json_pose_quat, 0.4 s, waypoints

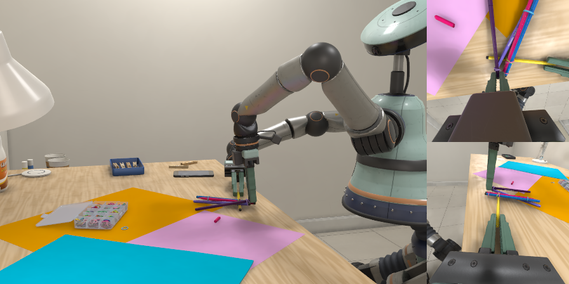R 425 252 13, -45 80 -39, 87 48 -1, 8. L 336 343 33, -9 -7 -99, 65 -76 0, 6. Camera -229 1531 417, 49 -85 -17, -87 -50 0
{"right": {"position": [0.425, 0.252, 0.013], "rotation": [0.476, -0.425, -0.718, -0.277], "gripper": 0.008}, "left": {"position": [0.336, 0.343, 0.033], "rotation": [0.019, 0.937, 0.344, -0.055], "gripper": 0.006}}

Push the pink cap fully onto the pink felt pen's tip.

{"right": {"position": [0.422, 0.243, 0.012], "rotation": [0.479, -0.424, -0.719, -0.273], "gripper": 0.000}, "left": {"gripper": 0.000}}
